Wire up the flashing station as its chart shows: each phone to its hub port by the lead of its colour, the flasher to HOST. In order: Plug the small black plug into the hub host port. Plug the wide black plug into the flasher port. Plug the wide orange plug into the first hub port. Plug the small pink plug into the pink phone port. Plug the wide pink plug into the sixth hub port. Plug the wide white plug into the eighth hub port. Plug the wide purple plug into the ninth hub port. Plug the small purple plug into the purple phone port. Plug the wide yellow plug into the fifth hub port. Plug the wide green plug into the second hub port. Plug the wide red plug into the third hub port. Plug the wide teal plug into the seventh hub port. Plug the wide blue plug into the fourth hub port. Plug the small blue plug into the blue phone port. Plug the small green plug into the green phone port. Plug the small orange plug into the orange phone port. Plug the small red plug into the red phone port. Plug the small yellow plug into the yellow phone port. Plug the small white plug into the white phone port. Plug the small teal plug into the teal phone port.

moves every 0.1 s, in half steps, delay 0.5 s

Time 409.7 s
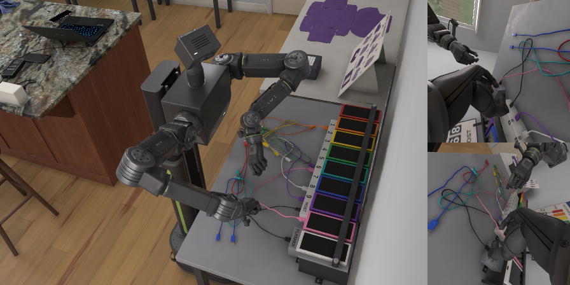C545 R498799455531594487540500591016t514519591i514559592m506537562r492534555l482533550e416720454 L513803510548585479542499591013t514478591i514443591m505463562r492466556l482467550e554742590

L553502630512528517500e489538682
L540498628502528517500e470540680
Re502498497 L530494618496526515500e456534666
Re501500498 L521490600490522513500e447526644
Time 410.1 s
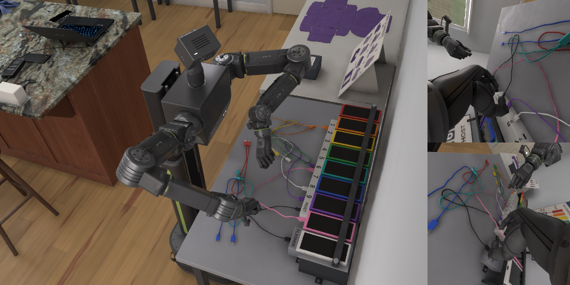C545 R498799455531594487540500591016t514519591i514559592m506537562r492534555l482533550e416720454 L523805524545588485549490587013t514478591i514443591m505463562r492466556l482467550e559747609

L513490581488516509500
L508490557488510506500
L504494534
L502496517
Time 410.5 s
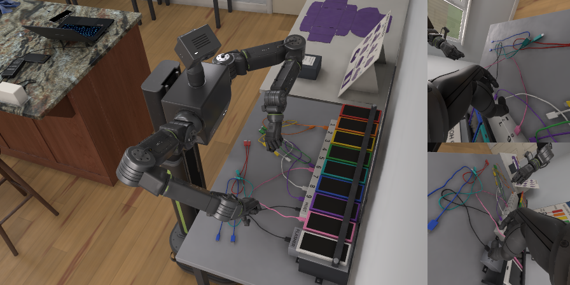C545 R498799455531594487540500591016t514519591i514559592m506537562r492534555l482533550e416719453 L531805544534592482563492577013t514478591i514443591m505463562r492466556l482467550e555753639

hold
hold
hold
L512510494
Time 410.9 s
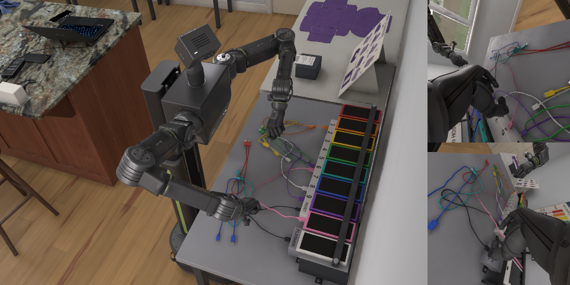C545 R498799455531594487540500591016t514519591i514559592m506537562r492534555l482533550e416720453 L532803555529592473569500573013t514478591i514443591m505463562r492466556l482467550e547755655

L530520488
L558526475
L580524466500502500500
L580514466
L565506472
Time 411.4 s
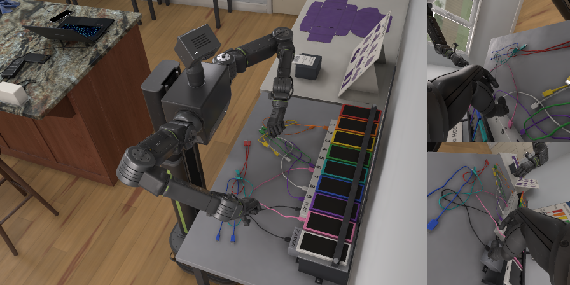C545 R498799455531594487540500591016t514519591i514559592m506537562r492534555l482533550e416720453 L533803556528592473569500573013t514478591i514443591m505463562r492466556l482467550e547755656

L549500480
L542502482
L553522478
L568548472
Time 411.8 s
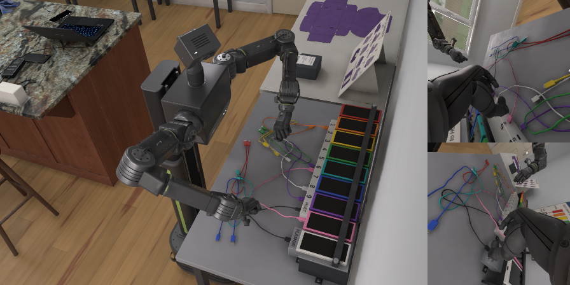C545 R498799455531594486540500591016t514519591i514559592m506537562r492534555l482533550e416720453 L542807551528592473569500572013t514478591i514443591m505463562r492466556l482467550e550758651

L565582472e515540456
L552604480e510546462
L533600488e505544471
L518580494e502536478
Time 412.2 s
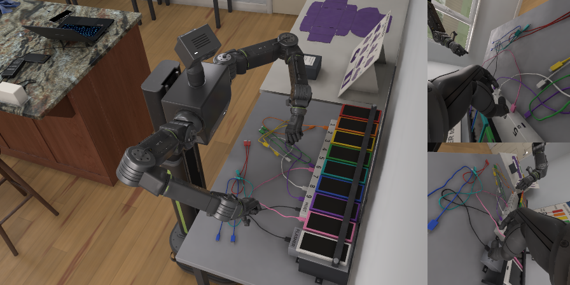C545 R498799455531594486540500591016t514519591i514559592m506537562r492534555l482533550e416720453 L551808547528592473570500572013t514478591i514443591m505463562r492466556l482467550e552759646

L507548498
L502524501
hold
hold
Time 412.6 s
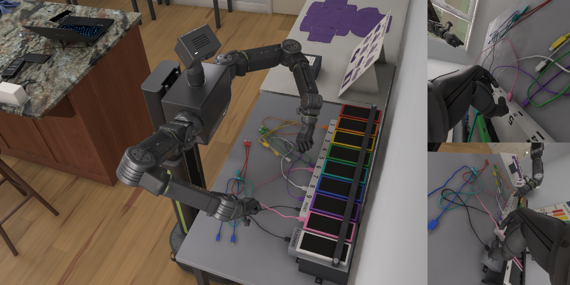C545 R498799455531594486540500591016t514519591i514559592m506537562r492534555l482533550e415720454 L562821542527592473570500572013t514478591i514443591m505463562r492466556l482467550e554766640

hold
hold
L504524501493502492500
L510548500487504487500
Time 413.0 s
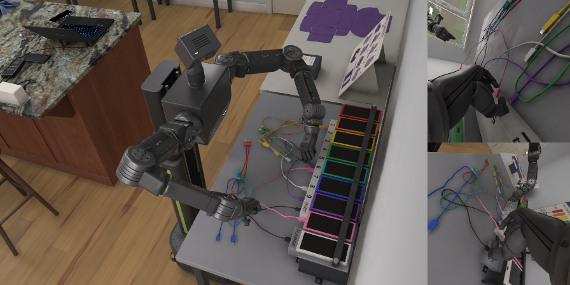C545 R498799455531594486540500591016t514519591i514559592m506537562r492534555l482533550e415720454 L563830542528592473569500572013t514478591i514443591m505463562r492466556l482467550e554769638

L507560501487504487500
L504550501
L500532503
hold
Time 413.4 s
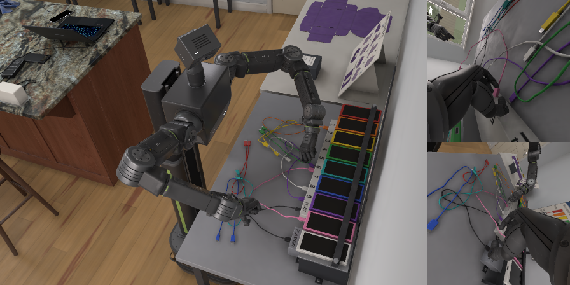C545 R498799455531594487540500591016t514519591i514559592m506537562r492534555l482533550e415720454 L564831542529592472570500572013t514478591i514443591m505463562r492466556l482467550e554769638

hold
hold
L499502502
L499504502t501500500
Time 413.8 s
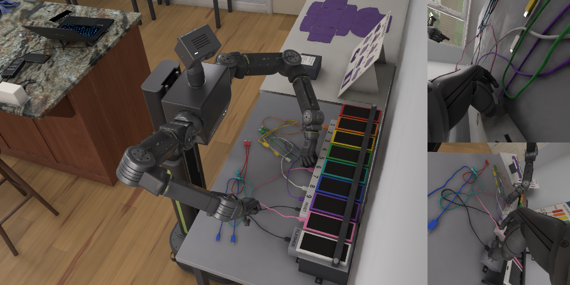C545 R498799455531594486540500591016t514519591i514559592m506537562r492534555l482533550e415720454 L565839541533588467571500570013t514478591i514443591m505463562r492466556l482467550e552775638

L499506502
L499508502i500501501
L499498502
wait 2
L500500503
Li500500501
hold
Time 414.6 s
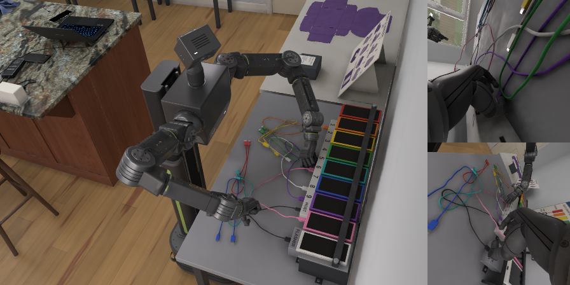C545 R498799455531594486540500591016t514519591i514559592m506537562r492534555l482533550e416720453 L565840541533588466571500571012t514478590i514443591m505463562r492466556l482467550e552775638

Lt500495500i501505500
hold
Li501506500
Li500505500
Lt500499500i500505500
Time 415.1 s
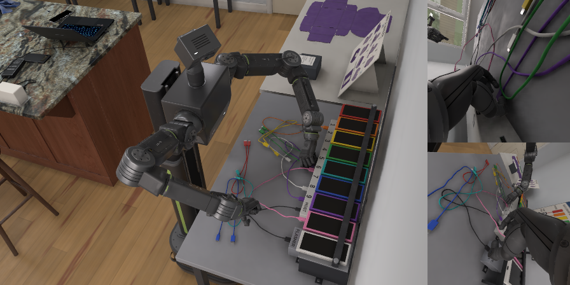C545 R498799455531594487540500591016t514519591i514559592m506537562r492534555l482533550e416720453 L565839541533588467571500571012t515478591i514444592m505463562r492466556l482467550e552775638

Lt500498500i500505500
Lt500498498i501504498r500500499
Lt502487493i503512492m500500498r500500498l500500498
Lt503479485i505519484m500500497r500500497
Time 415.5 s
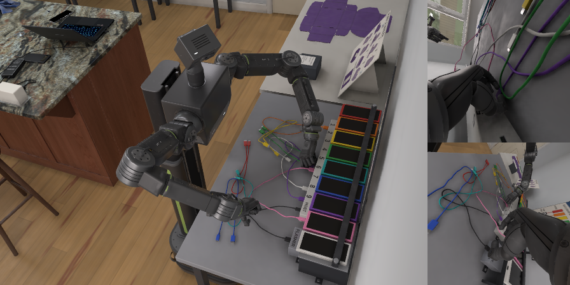C545 R498799455531594487540500591016t514519591i514559592m506537562r492534555l482533550e416720453 L565839541533588467571500571005t515473591i515449592m505463562r492466556l482467550e552775638

Lt503481489i504517488l501500498
Lm500500497r500500498l501499498
Lt503479486i505520485r500500498
Lt503477484i505521482m500500497r500500498l500500498
Lr500500498l500500498
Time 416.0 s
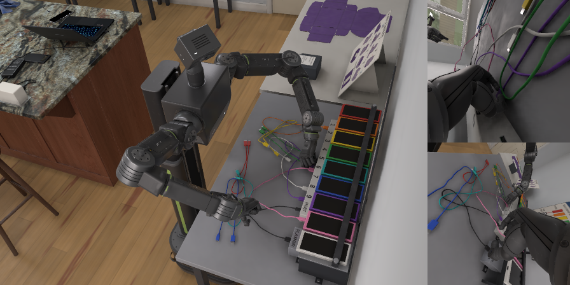C545 R498799455531594487540500591016t514519591i514559592m506537562r492534555l482533550e416720453 L565840541533588467571500571003t515473590i515452591m505463561r492466554l482467549e552775638

Lt504475482i506524481m500500498r500500498
Lm500500498r500500498l500500498
hold
Lm500500498r500499498l500499498
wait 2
L499484504
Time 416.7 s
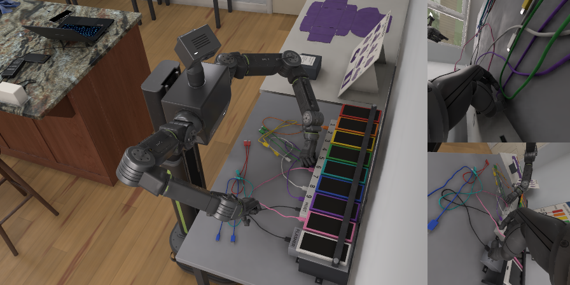C545 R498799455531594486540500591016t514519591i514559592m506537562r492534555l482533550e416720453 L565839541533588467571500571002t515472590i515451592m505463555r492466549l482466545e552775638

L498464503i506524480m500499499r499499499
L497442498500498500500t503477483i506523481
L490430490t502480487i505520486m500499499l500499499
L484428475498496499500t501485491i504516490m500499498r500499499
L478434463498494499500t501488493i503513492m500500499
L478450460e514476473
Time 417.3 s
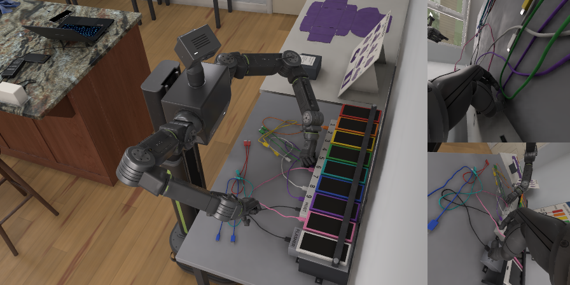C545 R498799455531594487540500591016t514519591i514559592m506537562r492534555l482533550e416720453 L565838542533588467571500571002t515472591i515451592m505463553r492465548l482465543e552774639

L480464464497496498500e512480471
L476470456497496498500e513484464
L466466440495494496500e516482451
L456462417495490496500
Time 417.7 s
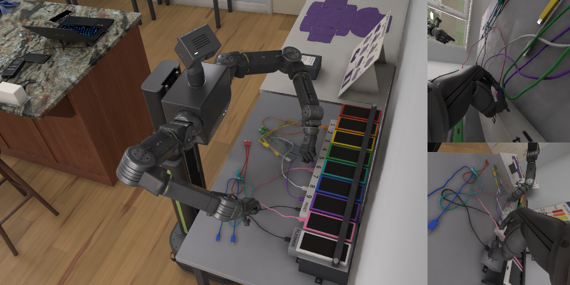C545 R498799455531594486540500591016t514519591i514559592m506537562r492534555l482533550e415720454 L564828539534588467570500572003t515472591i515452592m505462552r492464547l482464542e554769638

L448464401495490496500
L446468391495488496500
L443474389495488496500t500484491i503515490m500500501l500500501
L444478387494488495500t501482489i504517488
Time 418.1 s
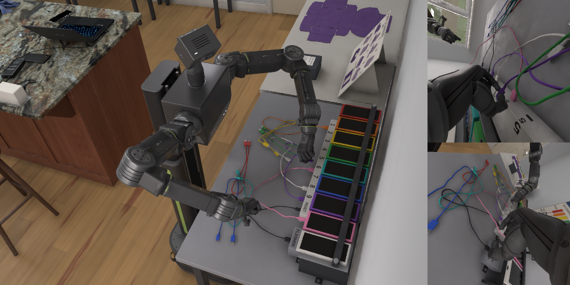C545 R498799455531594486540500591016t514519591i514559592m506537562r492534555l482533550e416720453 L560821532536587467568500574003t516473591i515452592m505462552r492464546l482464542e556766633

L445482388495488493500t502479487i505519486
L455484396494490495500t503477485i505521483
L464488410495492496500t504475483i506523481
L476494433495494496500t504474481i506523479
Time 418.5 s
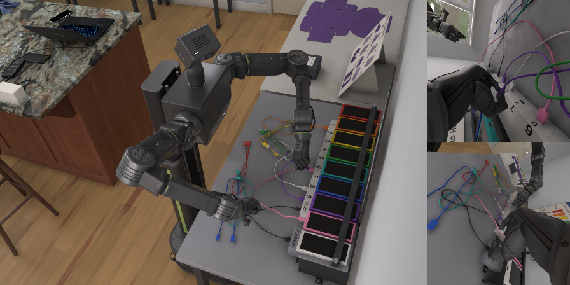C545 R498799455531594486540500591016t514519591i514559592m506537562r492534555l482533550e416720454 L553816515540586468563500578003t516473591i515452592m505462552r492464546l482464542e558765617

L486498450497494498500
L497502452498494496500
L506504444t502476482i505522481e482496442
L519506446497496498500t501479486i504519485l500500499
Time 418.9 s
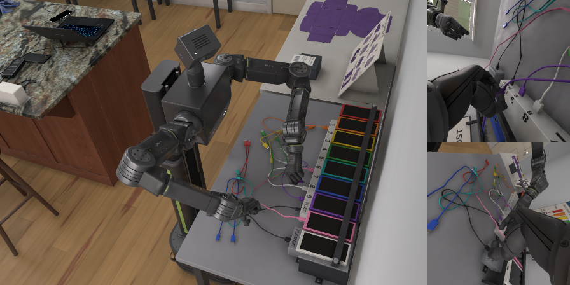C545 R498799455531594486540500591016t514519591i514559592m506537562r492534555l482533550e416720454 L544813497544584469558500581003t515472591i515452592m505462552r492464546l481464543e556768599

L531506461t502477484i505521483
L526504480t502475481i505523480
L517502495498500499500t503474480i506523479l501500500
hold
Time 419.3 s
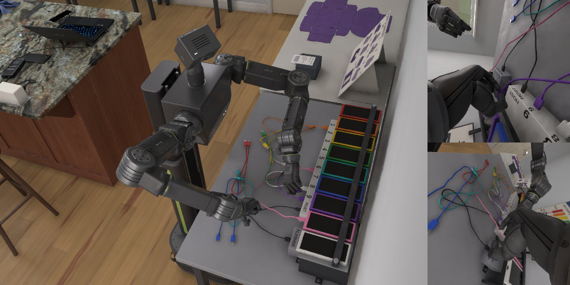C545 R498799455531594486540500591016t514519591i514559592m506537562r492534555l482533550e416720454 L543813487546583469555500583003t516472591i515452592m505462552r492464546l481464543e554769589

L500498503t502478484i505521483
Lt501482488i504517487m500500499r500499499
Lt500486491i503513491l500500499
Lt500487492
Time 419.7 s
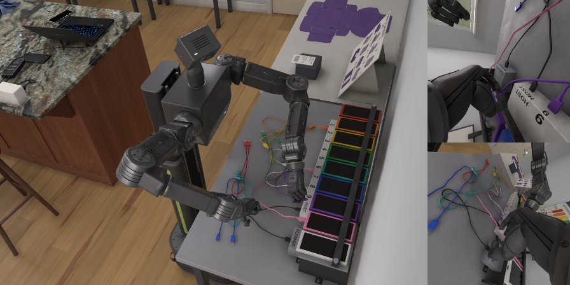C545 R498799455531594487540500591016t514519591i514559592m506537562r492534555l482533550e415720454 L547814480547583469554500584003t515472591i516452592m505462552r492464546l481464542e552768585

Lr500500501l500500501
hold
hold
hold
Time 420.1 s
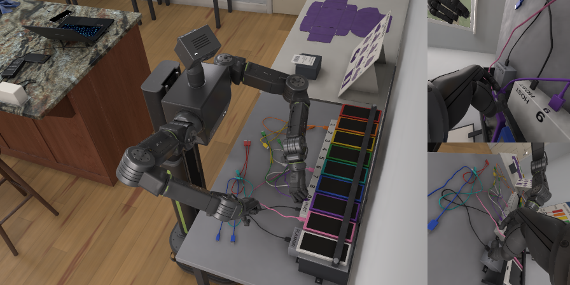C545 R498799455531594487540500591016t514519591i514559592m506537562r492534555l482533550e415720454 L547814480547582469554500584003t515472592i515452592m505462552r492464546l482464542e552768585

hold
hold
hold
hold
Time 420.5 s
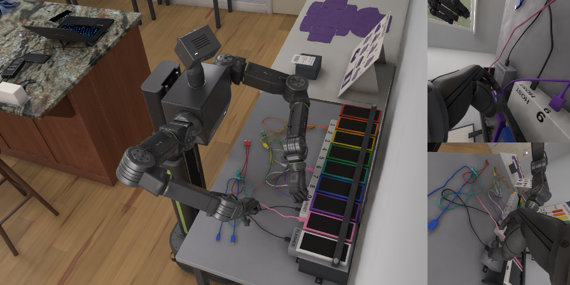C545 R498799455531594487540500591016t514519591i514559592m506537562r492534555l482533550e415720454 L547814480547582469554500584003t515473591i515452592m505462552r492463547l482464543e552768585

hold
hold
hold
hold
